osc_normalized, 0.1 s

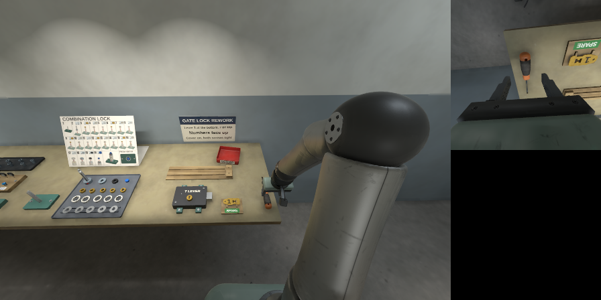R 463 -51 110, 25 1 -97, -3 100 0, 66. Camera 17 151 750, 76 1 -65, 1 -100 0

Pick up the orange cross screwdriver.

[0.007, 0.001, -0.065, 0.001, -0.138, -0.001, 0.02]
